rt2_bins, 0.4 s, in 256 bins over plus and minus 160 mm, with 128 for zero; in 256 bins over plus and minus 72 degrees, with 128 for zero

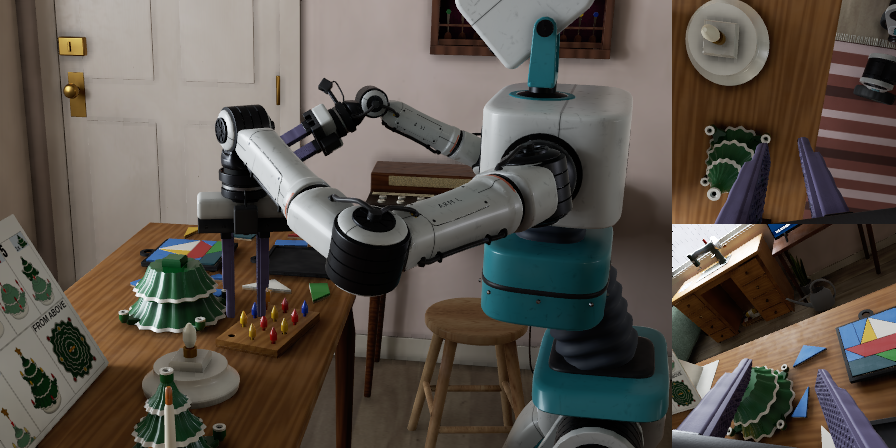R 648 -266 261, 76 41 -50, 6 -81 -59, 70. L 433 334 201, 1 0 -100, -90 -44 -1, 31. Base. Camera -58 1443 689, 29 -91 -29, -95 -31 1

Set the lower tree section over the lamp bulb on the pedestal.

0 155 181 85 119 138 130 135 128 128 128 128 128 128 192 128 128 128
